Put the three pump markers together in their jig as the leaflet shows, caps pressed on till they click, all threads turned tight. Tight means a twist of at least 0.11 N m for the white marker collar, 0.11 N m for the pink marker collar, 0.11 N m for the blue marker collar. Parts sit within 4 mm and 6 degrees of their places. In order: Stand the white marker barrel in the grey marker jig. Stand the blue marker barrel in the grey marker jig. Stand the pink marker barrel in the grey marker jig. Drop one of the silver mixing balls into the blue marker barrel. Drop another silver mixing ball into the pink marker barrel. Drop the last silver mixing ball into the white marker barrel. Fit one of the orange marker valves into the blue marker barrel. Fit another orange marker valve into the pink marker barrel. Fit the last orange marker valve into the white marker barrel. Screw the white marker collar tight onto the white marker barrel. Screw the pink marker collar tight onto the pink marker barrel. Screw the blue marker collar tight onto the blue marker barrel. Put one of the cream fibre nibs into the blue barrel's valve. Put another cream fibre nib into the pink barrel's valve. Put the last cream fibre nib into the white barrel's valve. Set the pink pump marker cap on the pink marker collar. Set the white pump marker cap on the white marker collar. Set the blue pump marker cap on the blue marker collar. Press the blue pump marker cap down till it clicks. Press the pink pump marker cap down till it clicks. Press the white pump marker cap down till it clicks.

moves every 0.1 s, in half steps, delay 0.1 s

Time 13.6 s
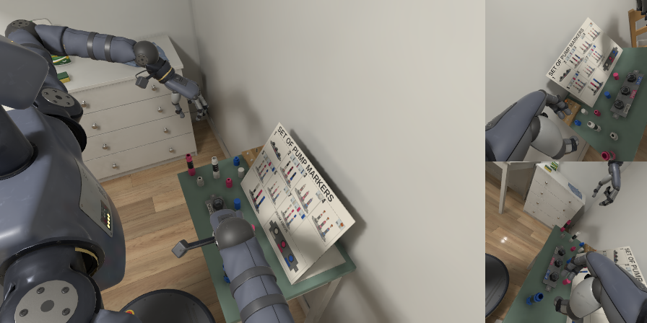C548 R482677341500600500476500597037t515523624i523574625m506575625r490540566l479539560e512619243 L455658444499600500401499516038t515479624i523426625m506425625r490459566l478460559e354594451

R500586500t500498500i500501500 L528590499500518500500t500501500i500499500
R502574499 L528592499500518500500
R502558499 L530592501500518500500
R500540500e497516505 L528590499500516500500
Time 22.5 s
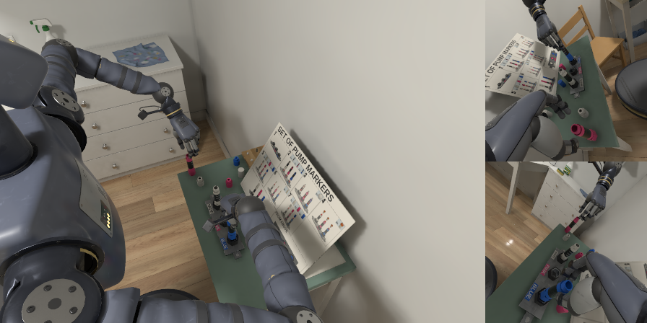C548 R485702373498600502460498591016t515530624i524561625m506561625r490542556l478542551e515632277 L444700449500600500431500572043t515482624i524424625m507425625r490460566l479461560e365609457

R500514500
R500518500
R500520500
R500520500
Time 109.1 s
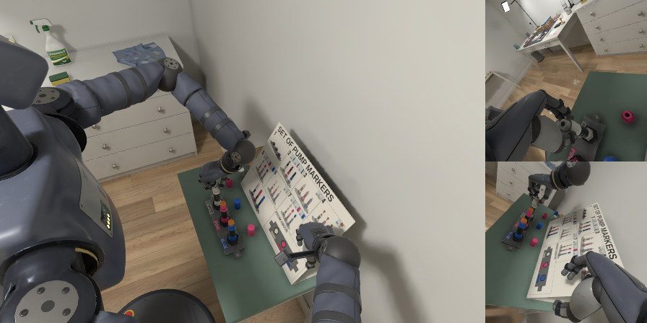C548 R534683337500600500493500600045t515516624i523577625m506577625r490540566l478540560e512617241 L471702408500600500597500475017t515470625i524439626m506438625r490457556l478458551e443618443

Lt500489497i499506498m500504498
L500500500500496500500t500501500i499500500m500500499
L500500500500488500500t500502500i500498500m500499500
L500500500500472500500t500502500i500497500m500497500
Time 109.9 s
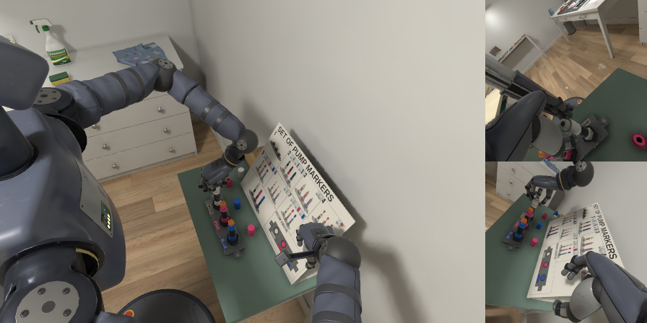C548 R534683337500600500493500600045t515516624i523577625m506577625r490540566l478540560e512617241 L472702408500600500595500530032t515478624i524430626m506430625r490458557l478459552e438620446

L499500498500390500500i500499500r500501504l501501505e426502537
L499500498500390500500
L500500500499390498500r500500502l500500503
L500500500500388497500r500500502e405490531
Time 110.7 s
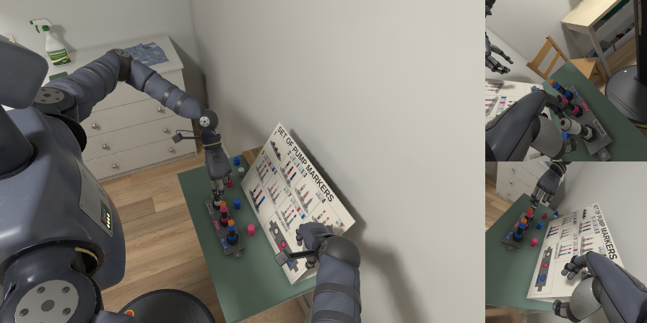C548 R534683337500600500493500600045t515516624i523577625m506577625r490540566l478540560e512617241 L472703408499600500462500593036t515479624i524428625m506429625r490459565l478461559e404619460

L502500499502442499500r500501501
L500500497500444500500
L499500498499444498500e465514499
L499500498499446498500e455540494
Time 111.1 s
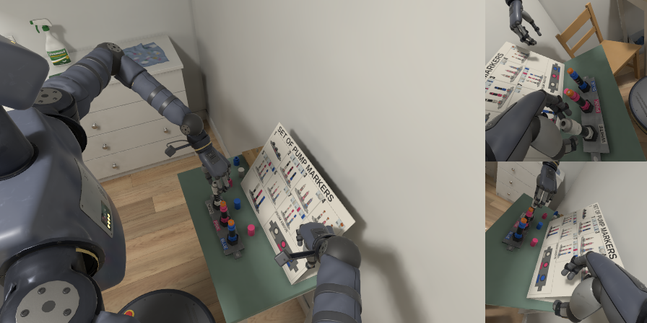C548 R534683337500600500493500600045t515516624i523577625m506577625r490540566l478540560e512617241 L472702408500600500426500567036t515479624i524428625m506429625r490460566l478461559e397614461

L498500501500444500500e457548490
L500500500500442500500e463550487
L501500502500432500500
L503500503502424499500
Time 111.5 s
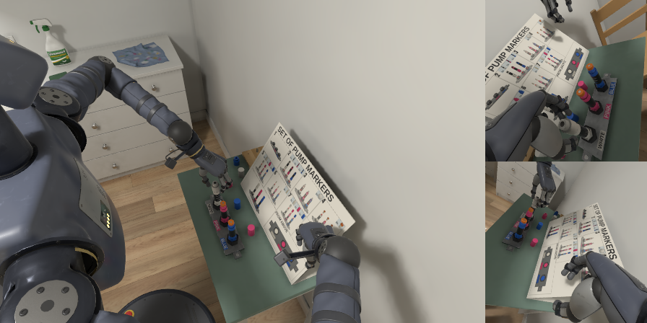C548 R534683337500600500493500600045t515516624i523577625m506577625r490540566l478540560e512617241 L471703408499600500405499530036t515479624i524428625m506429625r490460566l478461559e388624459

L504498502502416499500
L503500500500402500500
L502500499500400500500
L500500500503416500500
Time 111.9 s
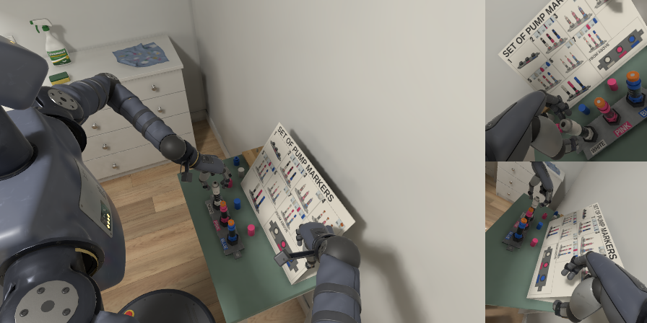C548 R534683337500600500493500600045t515516624i523577625m506577625r490540566l478540560e512617241 L472702408500600499407500463036t515479624i524428625m506429625r490460566l478461559e389636455

L500500500503442500500
L500500500501472502500
hold
hold
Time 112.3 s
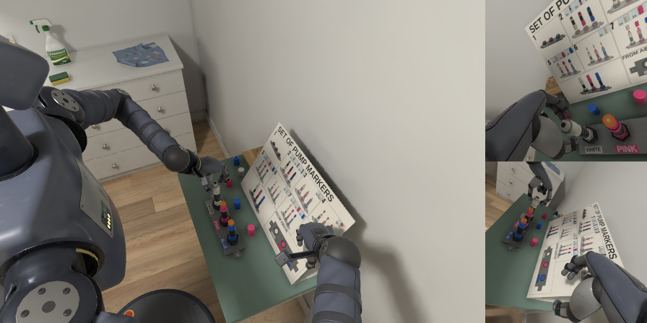C548 R534683337500600500493500600045t515516624i523577625m506577625r490540566l478540560e512617241 L472702408500600500426500433036t515479624i524428625m506429625r490460566l478461559e396646450

hold
Lt500496500i500505500m500504500
hold
Li500505500m500504500
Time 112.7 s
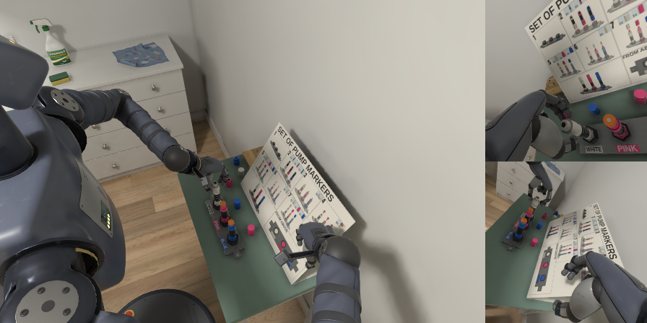C548 R534683337500600500493500600045t515516624i523577625m506577625r490540566l478540560e512617241 L472702408500600500426500433031t515477624i524430625m506431625r490460566l478461559e396646449

Lt500497500i500505500m500504500
Li500505500m500504500
Lt500497500i500505500m500504500
Lt500497500i500505500m500504500
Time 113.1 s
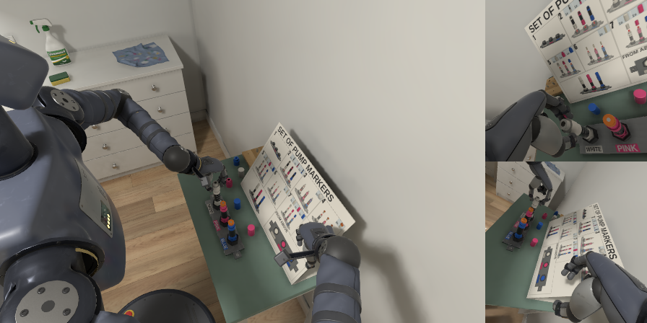C548 R534683337500600500493500600045t515516624i523577625m506577625r490540566l478540560e512617241 L472702408500600500426500433022t515474624i524436625m506436625r490460566l478461559e396646449

Lt500502500m501504500
Li499500499m500504500
Lt500496500i499502500m500500499
Lt501486498i499505499m500502499r500499498l501500498
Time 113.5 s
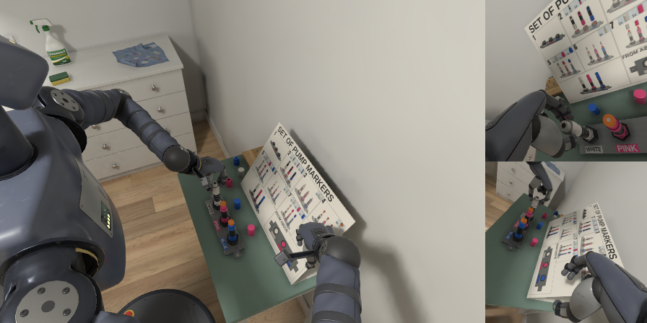C548 R534683337500600500493500600045t515516624i523577625m506577625r490540566l478540560e512617241 L472702408500600500425500433021t515476624i524439625m506440625r490460566l478461559e396646449

Lt502482496i499509498m500504498r500500497
L499500498500506500500m500506498r500500497l501500497
L500500500500522500500t502484496i498511496m499509497r500500497
L500502500500548500500i498512496r500500497l500500498
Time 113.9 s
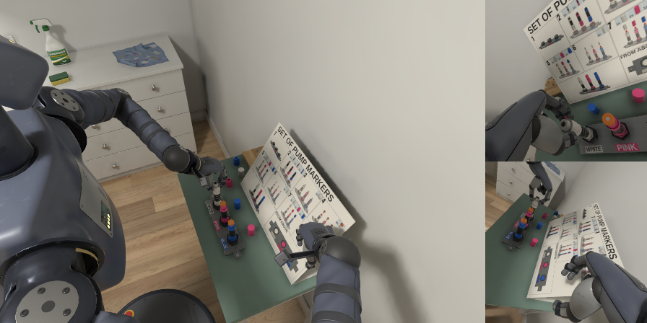C548 R534683337500600500493500600045t515516624i523577625m506577625r490540566l478540560e512617241 L472702408500600500423500436018t515472624i524439626m506439625r490460563l479461557e396646450

L499502498500580500500t502483495r500500497l500500498
L499500498498596501500t502480494r500500497l500500498e458422534
L499502498498594501500t502478493i497512496m500508497l500499498
L499502498497588500500i497513496m500509496r500499497l500499498
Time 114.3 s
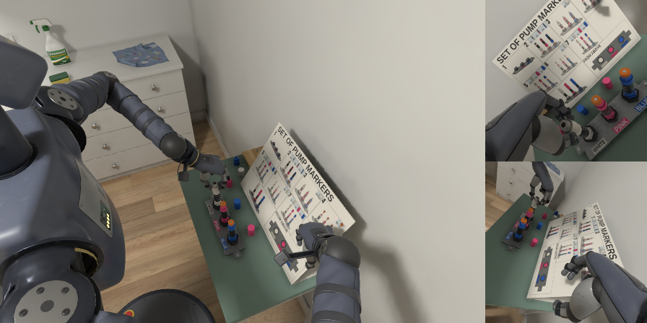C548 R534683337500600500493500600045t515516624i523577625m506577625r490540566l478540560e512617241 L472702408499600501400499491017t515472624i525440626m505440625r490460559l479460554e389634455

L499502498497578500500l500499498e504448517
L498502501499568498500i497513495l500499498
L500502503500560500500r499499499
L498502501498558501500
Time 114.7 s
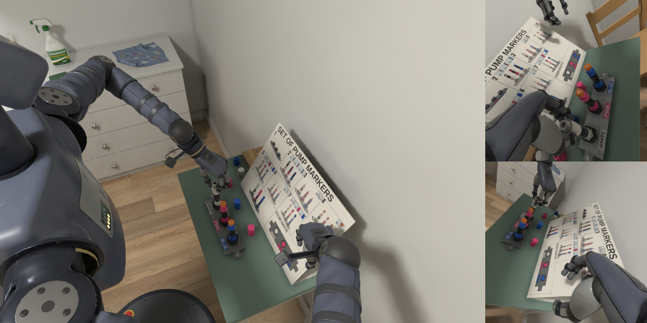C548 R534683337500600500493500600045t515516624i523577625m506577625r490540566l478540560e512617241 L472702408500600500411500545017t515472624i524440626m506440625r490459557l478459552e389623459

L500502500500560500500
L500502500500562500500r500498499
L500500500500562500500
L500502500498570501500
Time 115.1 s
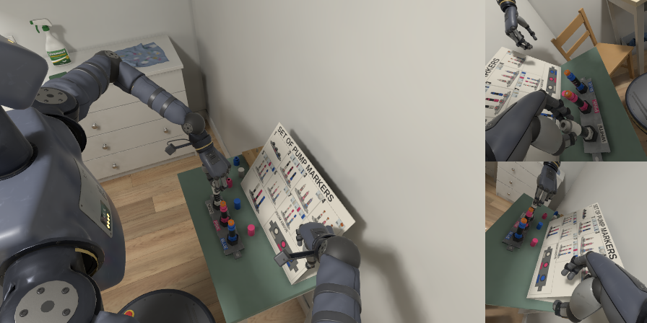C548 R534683337500600500493500600045t515516624i523577625m506577625r490540566l478540560e512617241 L472702408500600501439499579017t515472624i523440626m506440625r490457556l478459551e395620460

L499502498498588501500
L499500498500602500500
L499502498500608500500e587514481
L500502500500610500500
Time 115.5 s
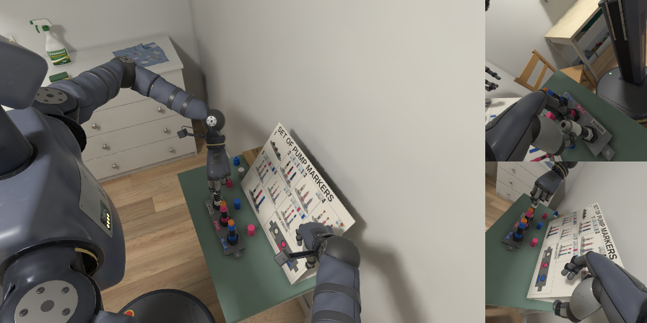C548 R534683337501600500493500600045t515516624i523577625m506577625r490540566l478540560e512617241 L472702408500600500502500600017t515472624i523440626m506440625r490457556l478459551e406624458

L498500501500610500500
L498500501501610502500e588502467
L498500501503610500500
L500500500503610500500e578484465
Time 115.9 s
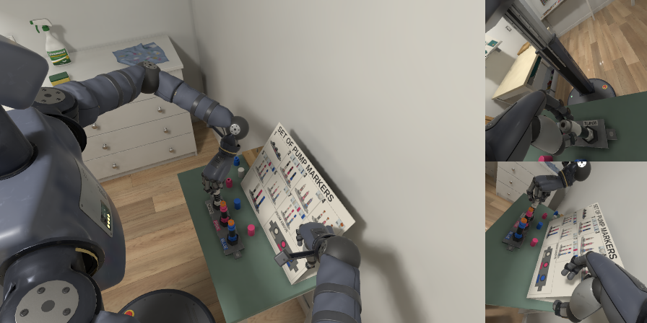C548 R534683337500600500493500600045t515516624i523577625m506577625r490540566l478540560e512617241 L471702408500600499575500566017t515472624i523440626m506440625r490457556l478459551e425625452

L501500502501610502500
L501500502501604502500e553486470
L500500500502584499500
L500500500502558499500m500508497
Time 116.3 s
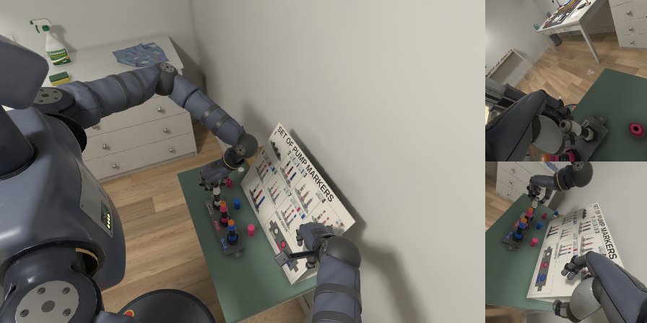C548 R534683337500600500493500600045t515516624i523577625m506577625r490540566l478540560e512617241 L471703408500600500600500494017t515472624i523440626m506440625r490457556l478459551e439623445

L498500501500528500500
L500500500500508500500
hold
L500500500
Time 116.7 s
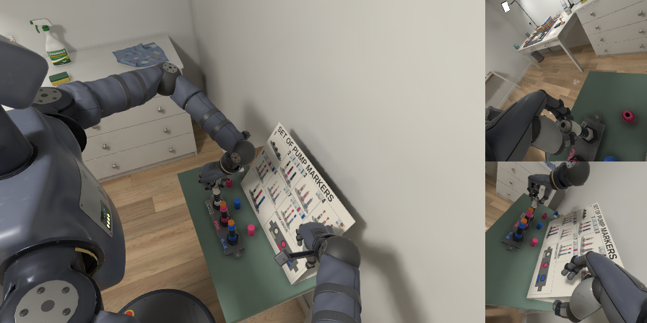C548 R534683337500600500493500600045t515516624i523577625m506577625r490540566l478540560e512617241 L471703408500600500597500475017t515472624i523440626m506440625r490457556l478459551e441622443

Lt501486496i499508497m500505498
L500500500500498500500t500498500i500501500m500501500
L500500500500494500500t500501500i500499500m500499500
L500500500500484500500t500502500i499498500m500498500
L500502500500464500500t500503500i499497500m500496500e492498507
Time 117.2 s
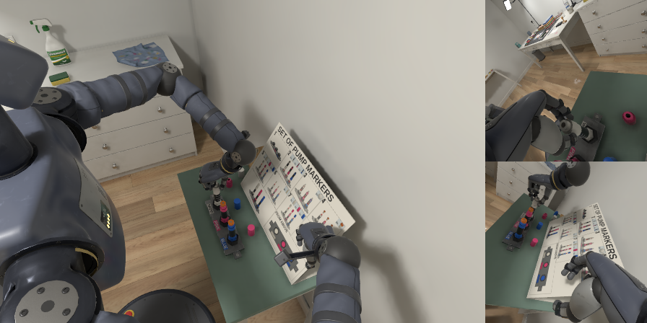C548 R534683337500600500493500600045t515516624i523577625m506577625r490540566l478540560e512617241 L471702408500600500598500478020t515474625i524438626m506438626r490457556l478459551e441622443

L500502500500428500500t500505500i500492500m500492500r500501501l500501501
L500500500500400500500t500506500i500490500m500491500r500501502l500501504
L497500500500390500500t500502500i500493500r500502506l500501503
L498500501500390500500r500501504l501501506e431504536
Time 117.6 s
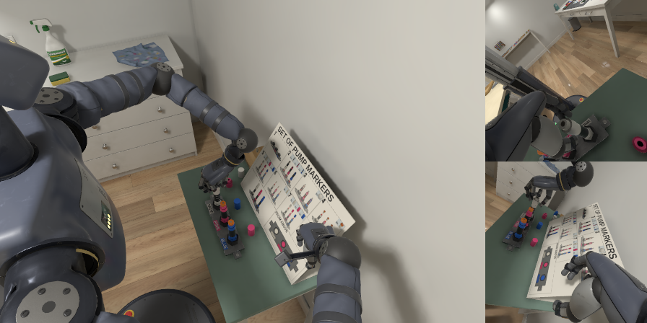C548 R534683337500600500493500600045t515516624i523577625m506577625r490540566l478540560e512617241 L472703408500600500593500536035t515479625i523429626m506430625r490458558l478460553e436623447

L500500500500390500500m501499500r500501507
L502498499499390498500l501501504
L500498500499390498500r500501503e410492533
L500500500502390499500r500500501
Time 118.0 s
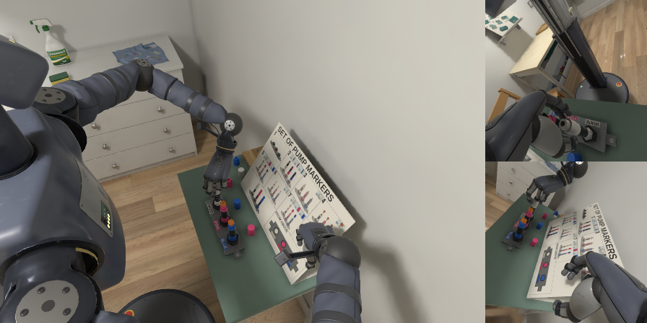C548 R534683337500600500493500600045t515516624i523577625m506577625r490540566l478540560e512617241 L472703408499600500536500593035t515479625i523428626m507428626r490460565l479461559e420625454

L499500498502388499500r500500501
L499500498500396497500e419480516
L499498498497416497500
L500498497499432498500
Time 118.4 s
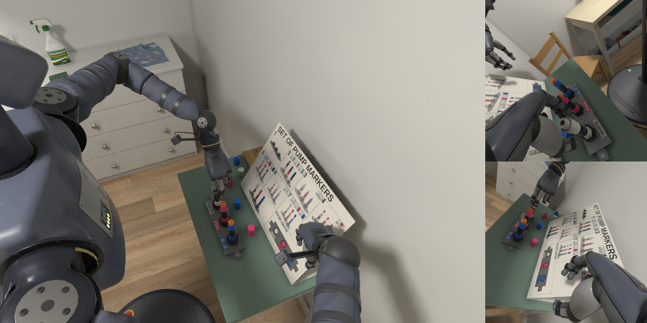C548 R534683337500600500493500600045t515516624i523577625m506577625r490540566l478540560e512617241 L472703408499600501458499591035t515479625i523428626m507428626r490460566l479461559e401621459

L500500497500438500500
L502500499500440500500
L499500498500442500500e464524494
L499500498500440500500e457542490
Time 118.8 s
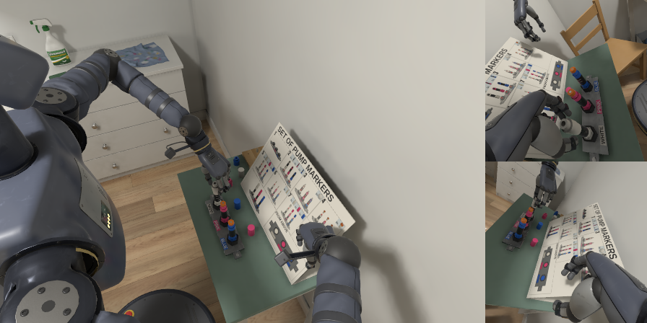C548 R534683337500600500493500600045t515516624i523577625m506577625r490540566l478540560e512617241 L472703408499600500422499562035t515479625i523428626m507428626r490460566l479461559e394619460

L498500501502438499500e460550484
L501500502502430499500
L501500502502422499500
L504498502502414499500
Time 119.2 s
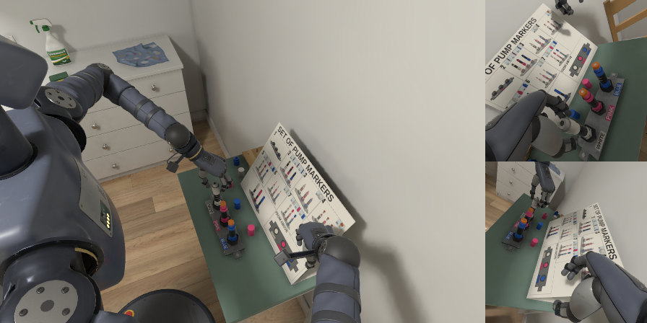C548 R534683337500600500493500600045t515516624i523577625m506577625r490540566l478540560e512617241 L471703408499600500401499517035t515479625i523428626m507428626r490460566l479461559e386629457

L504500502500400500500
L501500502500398500500
L500500500503416500500
L500500500503442500500
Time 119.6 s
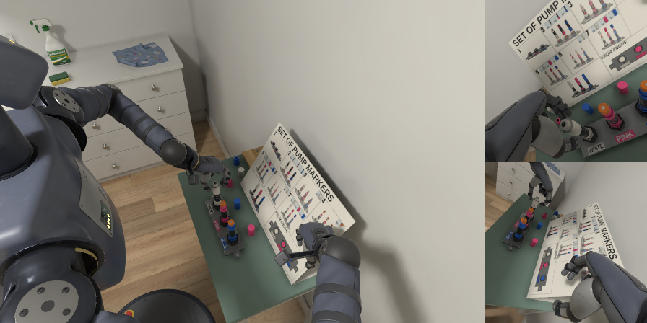C548 R534683337500600500493500600045t515516624i523577625m506577625r490540566l478540560e512617241 L472703408500600499414500449035t515479625i523428626m507428626r490460566l479461559e389643451

L500500500501472502500
L499502498501492502500
hold
hold
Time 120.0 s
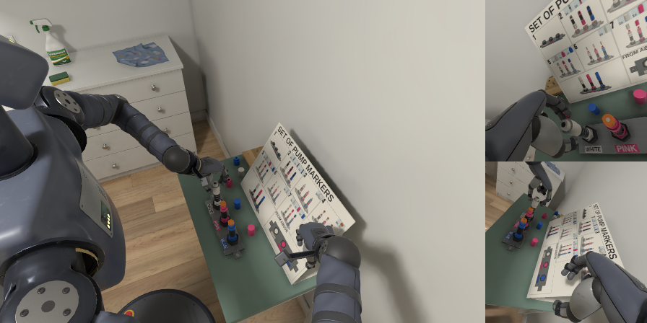C548 R534683337500600500493500600045t515516624i523577625m506577625r490540566l478540560e512617241 L472703408500600500426500433035t515479625i523428626m507428626r490460566l479461559e394650447

Lt500494500i501507500m500506500
hold
Lt500494500i500508500m500506500
Lt500495500i500508500m500506500
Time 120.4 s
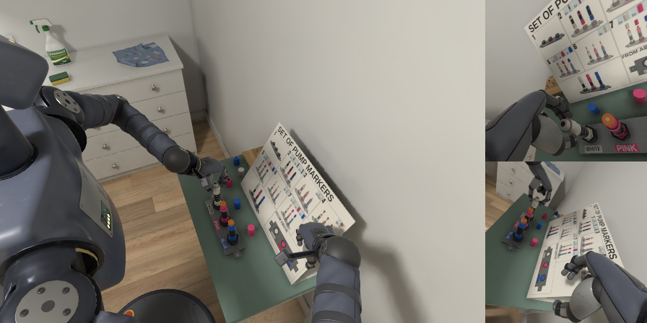C548 R534683337500600500493500600045t515516624i523577625m506577625r490540566l478540560e512617241 L472703408500600500426500433025t515474625i524434626m507433626r490460566l479461559e394650447

Lt500495500i500508500m500506500
Lt500500499i500502499m500506500
L500500500t501491498i499505498m499503499r500500499
Lt502482495i498508497m499505497r500500497l500500498
